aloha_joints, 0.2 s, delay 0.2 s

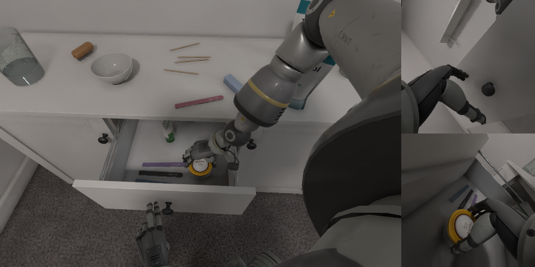R joints -66 133 28 103 -49 -19 128, 529 -220 56, 0 0 -100, 64 77 0, 81, tips 13 -6 104, 18 88 105, 3 86 105, -11 82 103, -23 83 89. L joints 33 32 -81 107 -83 -61 102, 443 -18 107, 67 -23 -71, -67 24 -71, 81, tips 13 10 103, 19 -88 105, 5 -90 105, -8 -34 55, -18 -33 50. Torso joints 129. Camera 292 -43 673, 45 -34 -83, -60 -80 0
[0.579, 0.553, -1.420, 1.863, -1.441, -1.060, 1.779, 1.00, 0.013, 0.010, 0.103, 0.019, -0.088, 0.105, 0.005, -0.090, 0.105, -0.008, -0.034, 0.055, -0.018, -0.033, 0.050, -1.146, 2.314, 0.488, 1.803, -0.856, -0.329, 2.232, 1.00, 0.013, -0.006, 0.104, 0.018, 0.088, 0.105, 0.003, 0.086, 0.105, -0.011, 0.082, 0.103, -0.023, 0.083, 0.089, 0.129]

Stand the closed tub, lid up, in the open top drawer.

[0.579, 0.553, -1.420, 1.863, -1.441, -1.060, 1.780, 1.00, 0.013, 0.011, 0.103, 0.019, -0.090, 0.105, 0.005, -0.089, 0.105, -0.008, -0.034, 0.056, -0.018, -0.033, 0.050, -0.932, 2.308, 0.347, 1.954, -0.756, -0.338, 2.185, 1.00, 0.012, -0.009, 0.104, 0.018, 0.089, 0.104, 0.003, 0.089, 0.105, -0.011, 0.089, 0.103, -0.023, 0.087, 0.086, 0.129]
